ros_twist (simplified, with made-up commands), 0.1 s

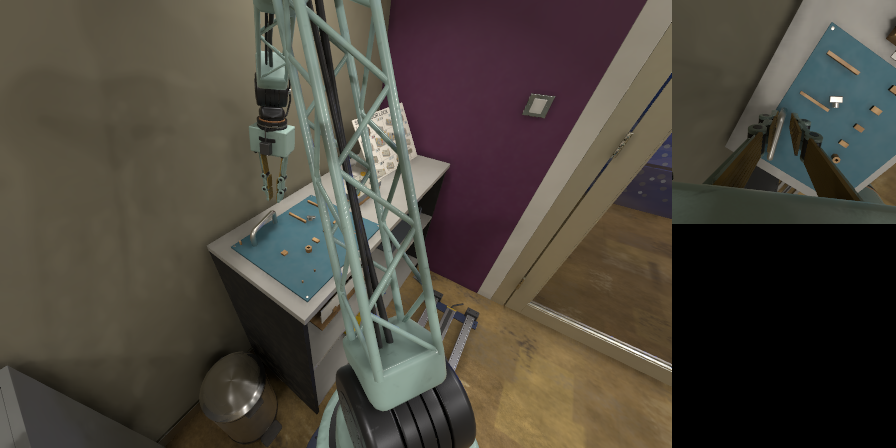R 674 -349 122, 7 10 -99, -91 -40 -10, 25. Head -53 39. Camera 31 142 618, 46 -62 -63, -80 -60 0

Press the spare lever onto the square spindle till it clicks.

twist: {linear: {x: 0.025, y: -0.001, z: -0.017}, angular: {x: -0.26, y: 0.18, z: -0.45}}
gripper: {position: 0.025}
head: {pan: 0.00, tilt: 0.00}
